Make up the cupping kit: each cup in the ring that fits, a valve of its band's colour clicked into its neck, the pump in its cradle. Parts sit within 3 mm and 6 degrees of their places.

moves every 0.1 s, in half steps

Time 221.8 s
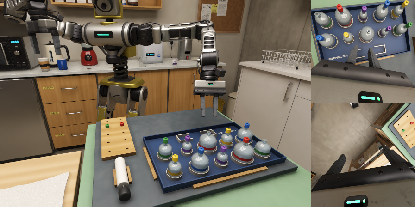C522 R383523439500600500594500466110e328479485 L544573391494586450401500512030e559498484

L395514523501526502500
L396514520500526500500
L395516523500526500500
L394514521501526502500
L395514523501526502500
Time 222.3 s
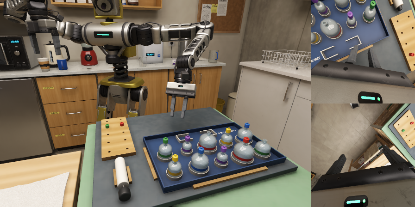C522 R383523439500600500594500466110e328479485 L515577397482586453407500536030e559500480

L397516522500526500500
L397516522500526500500
L395516523500524500500
L395514523500524500500
L398516524500522500500
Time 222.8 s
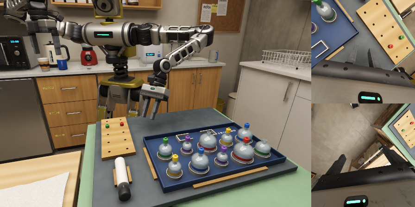C522 R383523439500600500594500466110e328479485 L487581404472587459418500557030e555505467

L398518524501520502500
L397518522501520502500
L412516517500516500500
L436514514e467520452
L464510510500502500500
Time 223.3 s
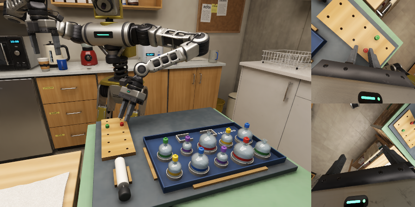C522 R383523439500600500594500466110e328479485 L463586409466587464427500569030e546513451

hold
L498502501
hold
hold
L500516500
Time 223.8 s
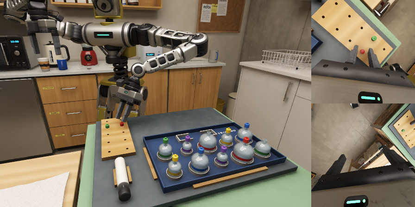C522 R383523439500600500594500466110e328479485 L461587410466587464427500569030e545514449

L501530502
L501528502
L500516500
L498506501
hold
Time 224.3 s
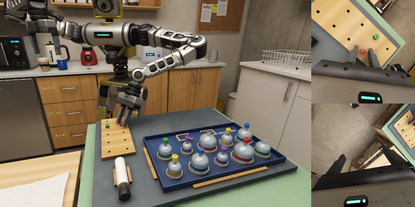C522 R383523439500600500594500466110e328479485 L461592410466587464427500569030e543516448

hold
hold
L500500500500502500469
hold
hold
hold
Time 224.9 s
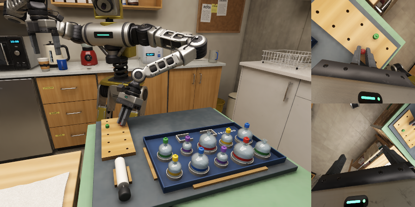C522 R383523439500600500594500466110e328479485 L461592410465587464428500569014e544516448

L500488500
L500466500
L520452490500496500500
L558454473500492500500
L586464461500490500500
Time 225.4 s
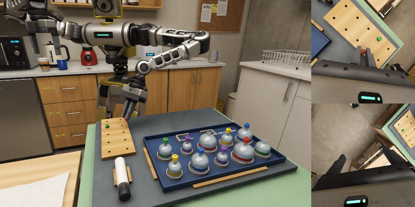C522 R383523439500600500594500466110e328479485 L466583407466587463426500567014e548511453

L597474456500490500500
L601482454500488500500
L602484453500486500500
L603486455500486500500
L602488453500484500500
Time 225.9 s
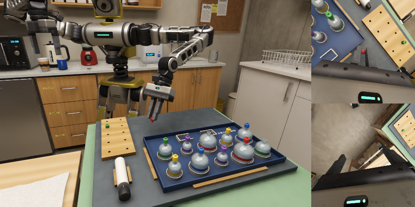C522 R383523439500600500594500466110e328479485 L496577393471587459418499557014e555505467

L602490453499484498500
L601488454499486498500
L603488455500486500500
L603490455500486500500
L601492454499488498500
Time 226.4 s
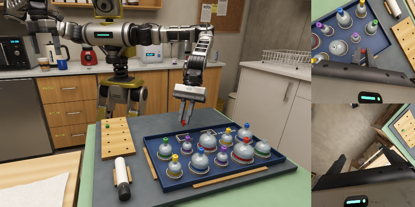C522 R383523439500600500594500466110e328479485 L524574381477586455411500545014e556503471

L601492454499488498500
L589494461500490500500
L564498471
L536502483
L515502494
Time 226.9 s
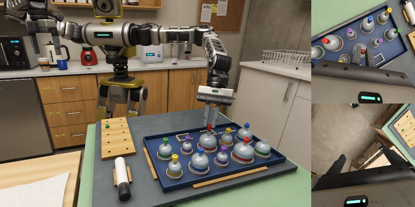C522 R383523439500600500594500466110e328479485 L542574372479586454409500540014e555505467

hold
hold
L500504500
L502508499
L502514499
L501516502
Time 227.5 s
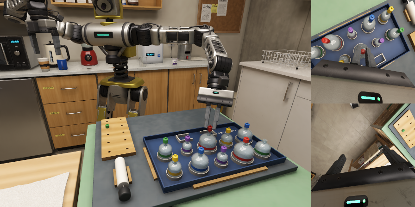C522 R383523439500600500594500466110e328479485 L542575372479586454409500540014e555505466

L502520503
L503524505
L503528505
L501526506
L501506502
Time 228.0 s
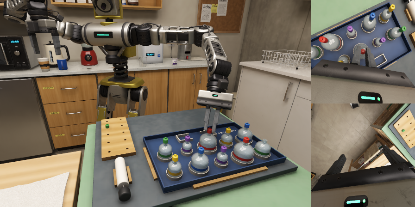C522 R383523439500600500594500466110e328479485 L542577373479585452408500540014e555505466

L500494500
hold
L499500498
hold
hold
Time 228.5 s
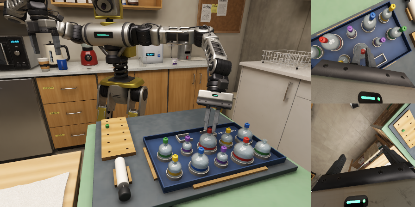C522 R383523439500600500594500466110e328479485 L542577372480586454409500540014e555505466

hold
hold
L500500500500500500516
hold
hold
hold
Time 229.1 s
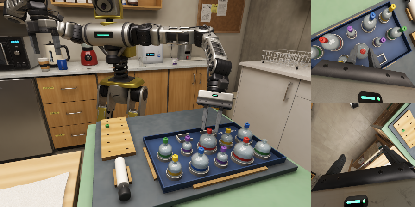C522 R383523439500600500594500466110e328479485 L542577372480586454408500540030e555505466

L497490502
L490470503
L465464511
L428476524
L404490531
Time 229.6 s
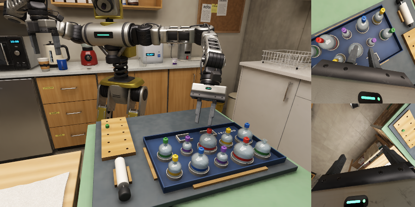C522 R383523439500600500594500466110e328479485 L534571375480586454408500540030e556504469

L397502533
L397510533
L398514535
L398516535
L397518533
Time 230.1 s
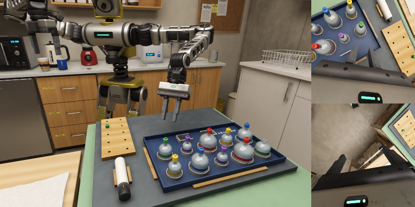C522 R383523439500600500594500466110e328479485 L506574385480587454409500540030e555504468

L397518533
L398520532
L398520532
L398520535e466530443
L398520535e459530438
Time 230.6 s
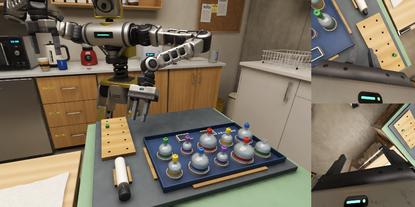C522 R383523439500600500594500466110e328479485 L478579395480587454409500540030e549511455

L398518532
L399522534
L399524534
L412522529
L438518521
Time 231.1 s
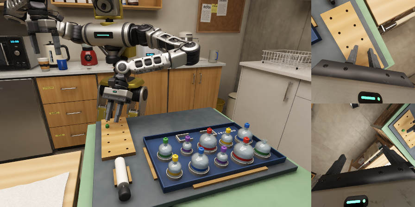C522 R383523439500600500594500466110e328479485 L451585403480587454409500540030e533523439

L465512511
L487504505
hold
L500500500
hold
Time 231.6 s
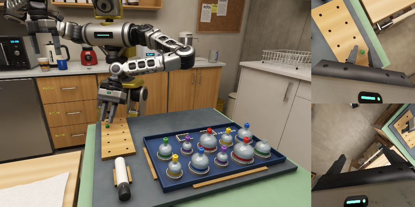C522 R383523439500600500594500466110e328479485 L447586405480587454409500540030e529525437

L500510500
L499524503
L500530504
L501522502
L500512500e496498498
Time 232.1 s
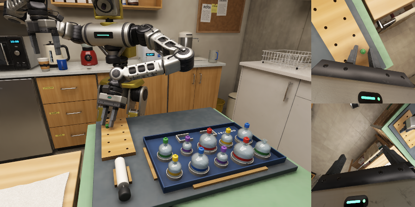C522 R383523439500600500594500466110e328479485 L447592406480587454409500540030e528528437

hold
hold
hold
hold
L500500500500500500470
hold
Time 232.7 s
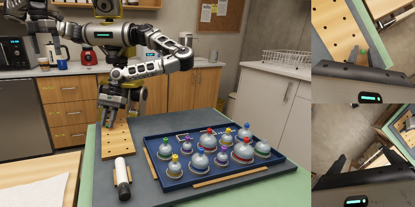C522 R383523439500600500594500466110e328479485 L447592405480587454409500540015e528527437

hold
hold
L501488502
L501466502
L521452492500496500500
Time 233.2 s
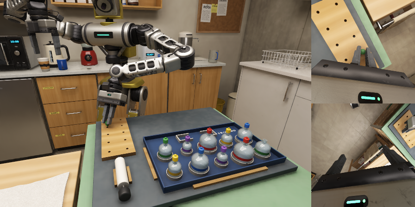C522 R383523439500600500594500466110e328479485 L447587405480587454408500540014e528526437

L560452480500488500500
L590460475500484500500
L603470469500480500500
L605478470500480500500
L607482469500478500500
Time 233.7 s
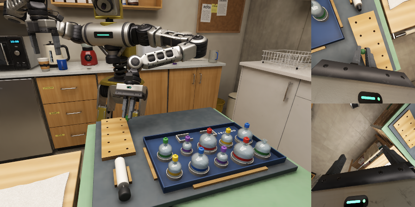C522 R383523439500600500594500466110e328479485 L472578398488587451403500524014e544515448

L607482469500476500500
L607482469500476500500
L609482468499476498500
L609484468499476498500
L607484469500474500500
